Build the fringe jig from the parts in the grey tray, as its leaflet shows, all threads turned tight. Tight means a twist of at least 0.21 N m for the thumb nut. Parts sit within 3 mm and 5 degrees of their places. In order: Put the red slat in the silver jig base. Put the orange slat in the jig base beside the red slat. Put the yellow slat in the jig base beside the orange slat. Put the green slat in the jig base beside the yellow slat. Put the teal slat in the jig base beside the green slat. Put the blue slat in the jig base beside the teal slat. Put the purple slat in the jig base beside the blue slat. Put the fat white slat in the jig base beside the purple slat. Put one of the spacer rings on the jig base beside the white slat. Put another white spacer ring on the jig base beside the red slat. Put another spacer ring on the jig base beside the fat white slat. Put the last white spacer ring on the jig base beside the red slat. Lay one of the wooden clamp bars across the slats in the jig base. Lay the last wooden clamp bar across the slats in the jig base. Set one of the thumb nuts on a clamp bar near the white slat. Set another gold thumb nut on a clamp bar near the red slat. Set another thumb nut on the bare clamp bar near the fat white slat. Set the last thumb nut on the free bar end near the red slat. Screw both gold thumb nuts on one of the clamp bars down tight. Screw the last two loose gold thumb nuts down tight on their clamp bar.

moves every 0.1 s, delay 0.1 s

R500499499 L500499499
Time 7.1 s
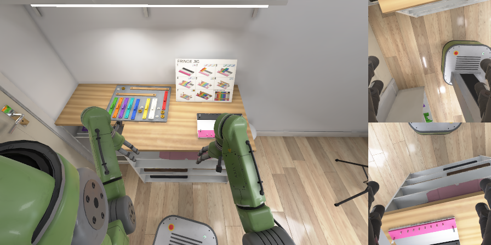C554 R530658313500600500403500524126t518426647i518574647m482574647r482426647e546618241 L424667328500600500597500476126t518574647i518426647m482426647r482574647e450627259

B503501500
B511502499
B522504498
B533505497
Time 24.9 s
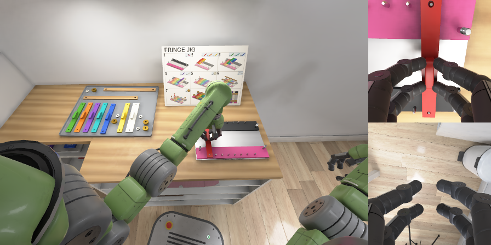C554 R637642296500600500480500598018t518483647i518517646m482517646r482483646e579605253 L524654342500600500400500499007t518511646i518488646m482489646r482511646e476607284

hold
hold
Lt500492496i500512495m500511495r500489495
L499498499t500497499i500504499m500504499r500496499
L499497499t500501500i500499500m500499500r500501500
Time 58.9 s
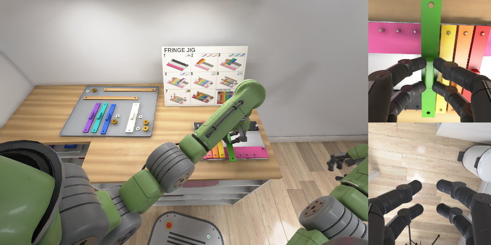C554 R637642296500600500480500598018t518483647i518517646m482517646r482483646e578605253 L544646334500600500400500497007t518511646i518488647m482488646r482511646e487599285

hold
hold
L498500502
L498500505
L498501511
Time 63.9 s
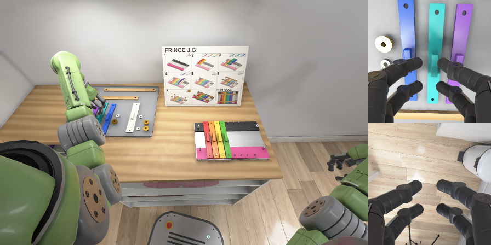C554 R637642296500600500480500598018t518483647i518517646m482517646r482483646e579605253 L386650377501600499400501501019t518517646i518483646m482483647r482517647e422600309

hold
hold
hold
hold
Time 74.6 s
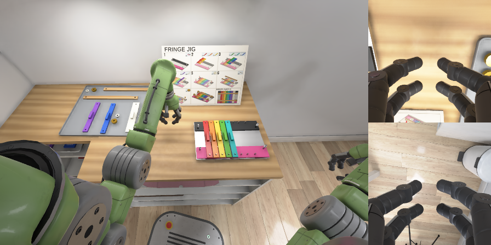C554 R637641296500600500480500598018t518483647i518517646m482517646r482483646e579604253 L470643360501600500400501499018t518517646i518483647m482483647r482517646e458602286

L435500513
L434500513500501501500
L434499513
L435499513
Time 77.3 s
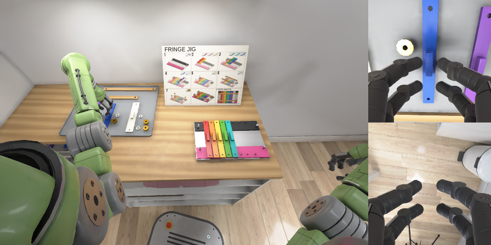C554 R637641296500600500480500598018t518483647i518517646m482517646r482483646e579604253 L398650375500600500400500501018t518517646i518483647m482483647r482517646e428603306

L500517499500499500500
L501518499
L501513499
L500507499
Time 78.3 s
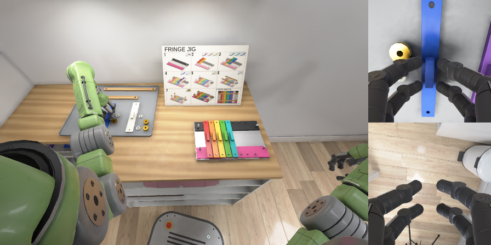C554 R637641296500600500480500598018t518483647i518517646m482517646r482483646e579604253 L398657375500600500400500500015t518515646i518485647m482485647r482516646e429607305

Lt500496500i500506500m500506500r500495500
Lt500496500i500506499m500506499r500495500
Lt500501500i500501499m500501499r500495500
Lt500498499i500505498m500505498r500496498
Lt500494497i500511495m500511495r500490495
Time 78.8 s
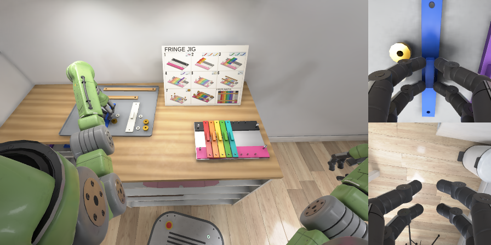C554 R637641296500600500480500598018t518483647i518517646m482517646r482483646e579604253 L398657375500600500400500500010t518514647i518487647m482487647r482513647e428607305

Lt500489495i500517492m500517492r500485492
L500494499i500517493m500518493r500484493
L500486499i500516493m500517493
L508474497t500490496
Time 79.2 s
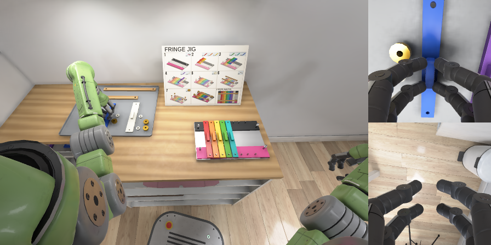C554 R637641296500600500480500598018t518483647i518517646m482517646r482483646e579604253 L398656375500600500400500500007t518512646i518489646m482489646r482512646e429605305

L521462494
L539465489
L555480485
L565494483
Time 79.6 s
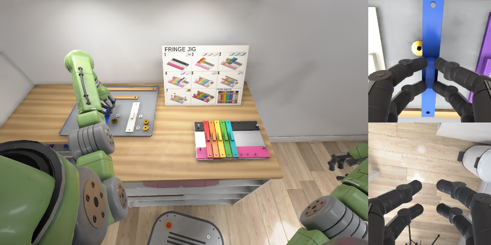C554 R637641296500600500480500598018t518483647i518517646m482517646r482483646e579604253 L409644372500600501400500500007t518512646i518490646m482489646r482512646e436601300

L569499482
L569500482e528503479
L568500482499499499500e526507482
L568500482
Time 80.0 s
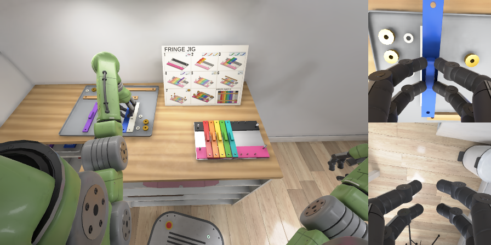C554 R637641296500600500480500598018t518483647i518517646m482517646r482483646e579604253 L436643366499600501400499500007t518512646i518490646m482489646r482512646e448603291

L568500482
L568500482
L568500482
L568500482
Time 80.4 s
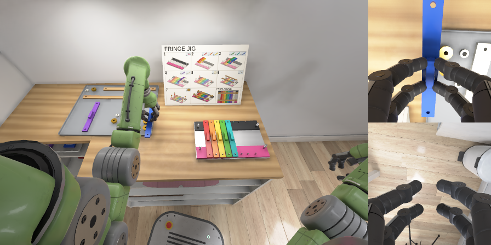C554 R637641296500600500480500598018t518483647i518517646m482517646r482483646e579604253 L464642359499600501400499499007t518512646i518490646m482489646r482512646e456603285

L568500482
L568500481
L568499481
L568499482500499499500
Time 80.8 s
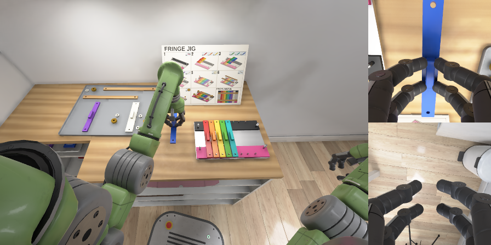C554 R637641296500600500480500598018t518483647i518517646m482517646r482483646e579604253 L496642351499600500400499499007t518512646i518490646m482489646r482512646e465602283

L568500482
L567500482
L567499482
L567500482
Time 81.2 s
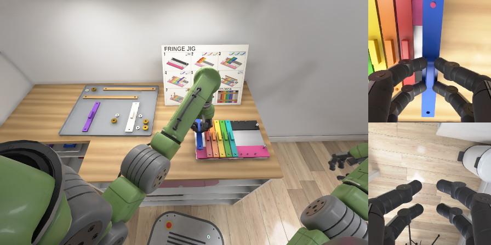C554 R637641296500600500480500598018t518483647i518517646m482517646r482483646e579604253 L523642344499600500400499498007t518512646i518490646m482489646r482512646e477599285

L567501482
L563502483
L557503484
L545503487
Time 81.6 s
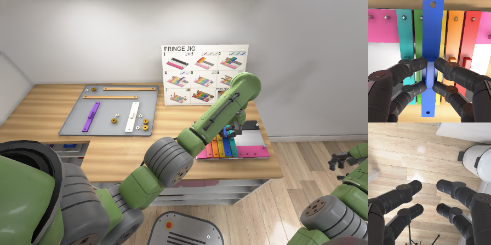C554 R637641296500600500480500598018t518483647i518517646m482517646r482483646e578604253 L547643338499600500400499498007t518512646i518490646m482489646r482512646e492594288

L530502491
L515501495500499498500
L505500498
L500499499500500499500
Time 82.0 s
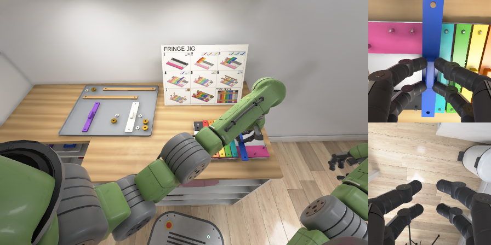C554 R637641296500600500480500598018t518483647i518517646m482517646r482483646e578604253 L558645335500600500400500497007t518512646i518490646m482489646r482512646e497593289

hold
hold
hold
hold
L498499500
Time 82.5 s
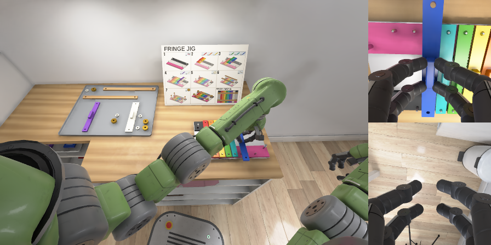C554 R637641296500600500480500598018t518483647i518517646m482517646r482483646e578604253 L558644335500600500400500498007t518512646i518490646m482489646r482512646e497593289

hold
L498499499
hold
hold
L499499502m500517492r500485494
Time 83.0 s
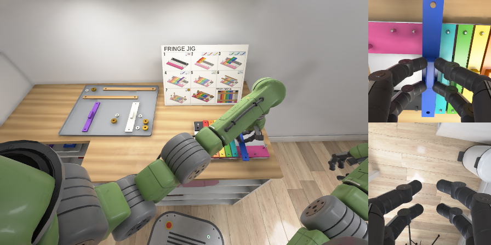C554 R637641296500600500480500598018t518483647i518517646m482517646r482483646e578604253 L558644335500600500400500498007t518512646i518490646m482489646r482512646e497593288

L498500505
L498501511500499500500
L498503515
L498506516
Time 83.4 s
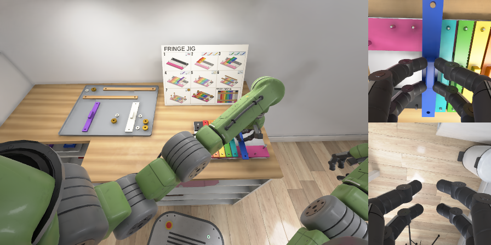C554 R637641296500600500480500598018t518483647i518517646m482517646r482483646e578604253 L558645339500600500400500497007t518512646i518490646m482489646r482512646e498593291

L498511513
L499513507
L499513502
L499510499
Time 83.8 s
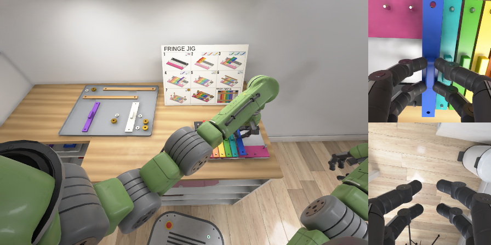C554 R637641296500600500480500598018t518483647i518517646m482517646r482483646e578604253 L558650343500600499400500497007t518512646i518490646m482489646r482512646e499595293

L498507499
hold
L499500499
hold
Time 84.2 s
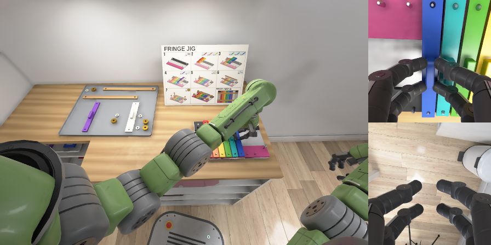C554 R637641296500600500480500598018t518483647i518517646m482517646r482483646e578604253 L557652343500600500400500497007t518512646i518490646m482489646r482512646e498596293

hold
Lt500492497i500511495m500513494r500489495
L499498499t500497499i500504499m500504499r500496499
L499497499t500501500i500499500m500499500r500501500
L499496499t500501500i500499500m500499500r500501500
L498493499t500502500i500498500m500498500r500502500
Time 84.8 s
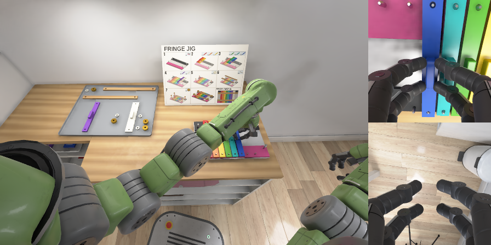C554 R637641296500600500480500598018t518483647i518517646m482517646r482483646e578604253 L558652343500600500400500497010t518514646i518488647m482487647r482514647e499595293

L498490499t500502500i500498500m500498500r500502500
L499484499t500502500r500502500e502494501
L497479500i500496500m500496500r500502500e502495502
L486480502r500502500e494498501
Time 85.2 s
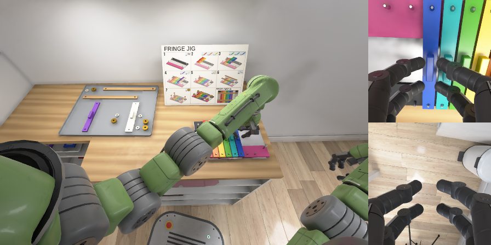C554 R637640296500600500480500598018t518483647i518517646m482517646r482483646e578604253 L557646343500600500400500497015t518516646i518486647m482485647r482516647e499593294

L471486505t500501500
L453493508
L440497510i500499500
L434500511
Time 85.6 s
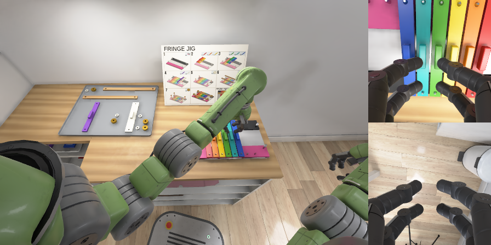C554 R637641296500600500480500598018t518483647i518517646m482517646r482483646e578604253 L541642346501600500400501497018t518517646i518483647m482483647r482517647e488596292

L433500511
L433500512500501501500
L433500512e469509494
L433500512
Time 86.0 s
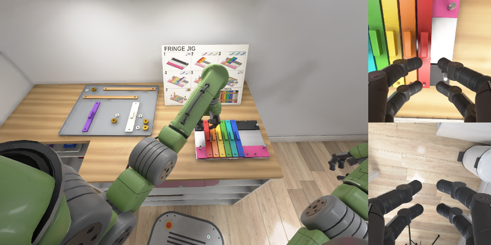C554 R637640296500600500480500598018t518483647i518517646m482517646r482483646e579603253 L510642352501600501400501498019t518517646i518483647m482483647r482517647e473599288

L433500511
L433500512
L432501512
L433500512500501501500
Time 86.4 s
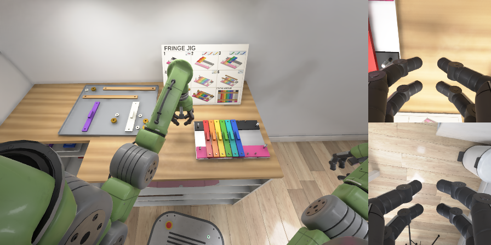C554 R637640296500600500480500598018t518483647i518517646m482517646r482483646e579603253 L483642357501600500400501498019t518517646i518483647m482483647r482517647e462601286

L433500511
L433500511
L434500511
L434500512
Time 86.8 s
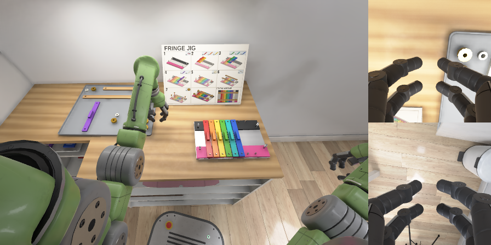C554 R637640296500600500480500598018t518483647i518517646m482517646r482483646e579603253 L459642361501600500400501499019t518517646i518483647m482483647r482517647e454602288

L434500512500501501500
L434500512
L434499512
L433499512
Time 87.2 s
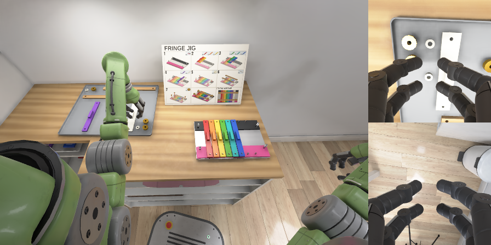C554 R637640296500600500480500598018t518483647i518517646m482517646r482483646e579603253 L429642367501600500400501500019t518517646i518483647m482483647r482517647e444602294

L433500511e472493519
L434500511
L434500512501501501500
L435503512
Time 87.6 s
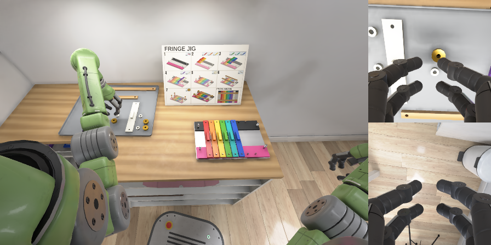C554 R637641296500600500480500598018t518483647i518517646m482517646r482483646e579604253 L405642371501600499400501500019t518517646i518483647m482483647r482517647e432599302

L436506512
L442509511
L451510509
L466509506
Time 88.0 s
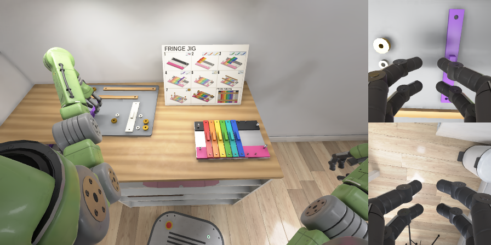C554 R637640296500600500480500598018t518483647i518517646m482517646r482483646e579604253 L379647376501600499400501500019t518517646i518483647m482483647r482517647e419596310

L479506504
L491503502
hold
hold
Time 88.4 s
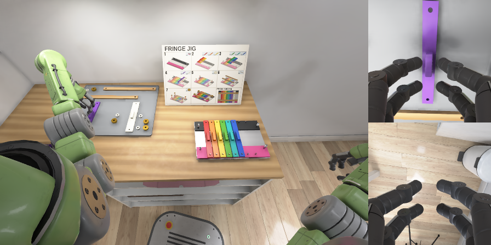C554 R637640296500600500480500598018t518483647i518517646m482517646r482483646e579604253 L375648377500600500400500500019t518517646i518483647m482483647r482517647e415596312

hold
hold
L500499499
L500501499
L501505499
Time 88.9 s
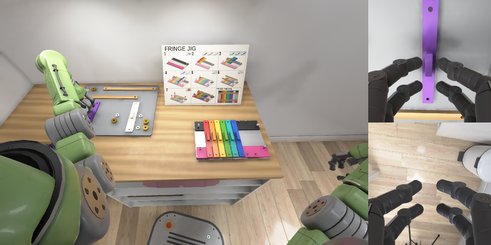C554 R637640296500600500480500598018t518483647i518517646m482517646r482483646e579604253 L375648377500600500400500500019t518517646i518483647m482483647r482517647e416596312

L501511499
L501517500
L501518500
L501513500
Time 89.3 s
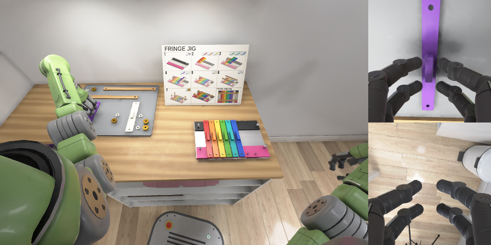C554 R637640296500600500480500598018t518483647i518517646m482517646r482483646e579604253 L376655377500600500400500501019t518517646i518483647m482483647r482517647e416599312

L500506499
L500501499
hold
hold
hold
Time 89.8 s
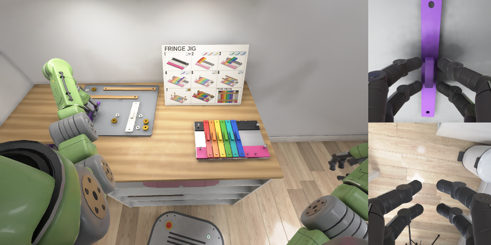C554 R637640296500600500480500598018t518483647i518517646m482517646r482483646e579604253 L376657377500600500400500500019t518517646i518483647m482483647r482517647e416600312

hold
L502499498
hold
hold
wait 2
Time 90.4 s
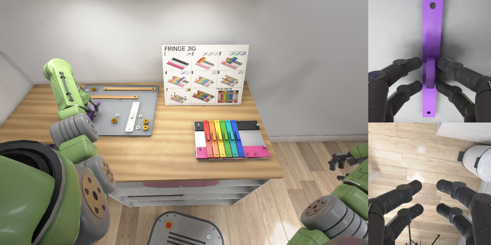C554 R637640296500600500480500598018t518483647i518517646m482517646r482483646e579604253 L376657377500600500400500500018t518517646i518483647m482483647r482517647e416600311

Lt500498500i500503500m500503500r500497500
Lt500496500i500505500m500505500r500495500
Lt500496500i500505500m500505500r500495500
Lt500496500i500505500m500505500r500495500
Lt500496500i500505500m500505500r500494500
Lt500499500i500501499m500502499r500498499
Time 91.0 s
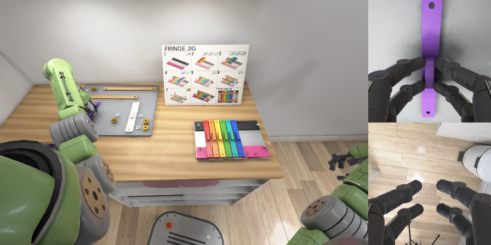C554 R637640296500600500480500598018t518483647i518517646m482517646r482483646e579604253 L376656377500600500400500500010t518513647i518487647m482487647r482513647e416600311

Lt500496498i500507496m500508496r500492496
Lt500492496i500514493m500514493r500486493
L500498499t500489495i500517493m500517492r500483492
L500490499
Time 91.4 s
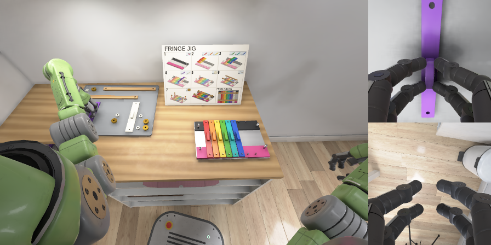C554 R637640296500600500480500598018t518483647i518517646m482517646r482483646e579604253 L376656377500600500400500501007t518512646i518489646m482489646r482512646e416600311

L503480499i500515494
L514467496
L530461492
L548471488
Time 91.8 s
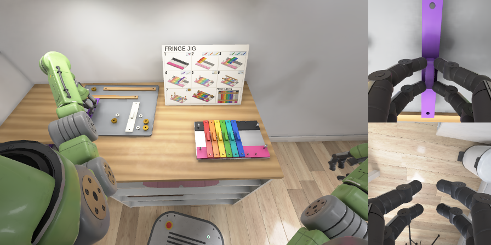C554 R637640296500600500480501598018t518483647i518517646m482517646r482483646e579604253 L382645376500600501400500500007t518512646i518489646m482489646r482512646e420597309

L561487485
L568498484
L569500484
L569500484
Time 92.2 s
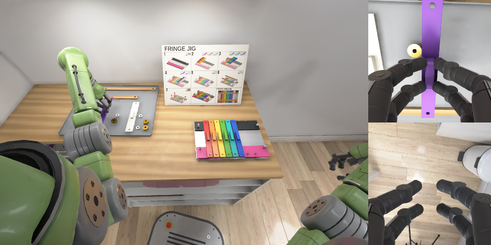C554 R637640296500600500480500598018t518483647i518517646m482517646r482483646e579604253 L408642370499600501400499500007t518512646i518489646m482489646r482511646e434599300

L568500484
L568500484e528507480
L568500483499499499500
L569500484
